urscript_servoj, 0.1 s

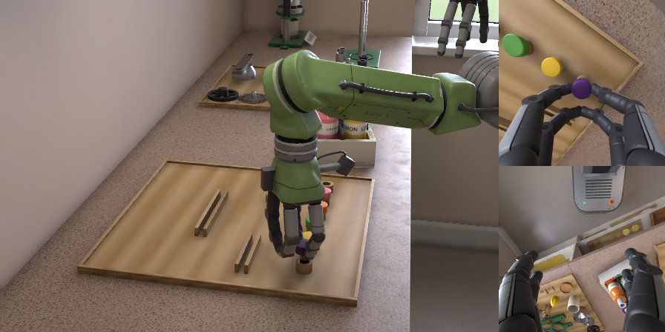R joints -8 -54 90 82 105 165 23, 356 -155 219, 0 0 -100, 0 100 0, 126, tips 18 -74 147, 18 74 147, -18 74 147, -18 -74 147. L joints 49 1 25 76 134 129 48, 355 511 49, 0 0 -100, -80 60 0, 20, tips 19 18 145, 18 -19 145, -18 -4 140, -18 4 140. Torso joints 786. Base. Camera -124 1316 591, 52 -75 -40, -82 -57 0
servoj([-0.1481, -0.9381, 1.5655, 1.4372, 1.8283, 2.8800, 0.4055]) # right
rq_move(0) # right
set_thumb([0.018, -0.074, 0.147]) # right
set_index([0.018, 0.074, 0.147]) # right
set_middle([-0.018, 0.074, 0.147]) # right
set_ring([-0.018, -0.074, 0.147]) # right
servoj([0.8536, 0.0254, 0.4313, 1.3345, 2.3393, 2.2480, 0.8345]) # left
rq_move(214) # left
set_thumb([0.019, 0.018, 0.145]) # left
set_index([0.018, -0.019, 0.145]) # left
set_middle([-0.018, -0.004, 0.140]) # left
set_ring([-0.018, 0.004, 0.140]) # left
set_torso([0.786])
set_base([0.000, 0.000, 0.0000])

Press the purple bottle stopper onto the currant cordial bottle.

servoj([0.7949, -0.0262, 0.5063, 1.3809, 2.2559, 2.3709, 0.7981]) # left
rq_move(243) # left
set_thumb([0.019, -0.026, 0.114]) # left
set_index([0.018, 0.039, 0.095]) # left
set_middle([-0.018, 0.037, 0.102]) # left
set_ring([-0.018, -0.036, 0.104]) # left
set_base([0.000, 0.000, -0.0003])
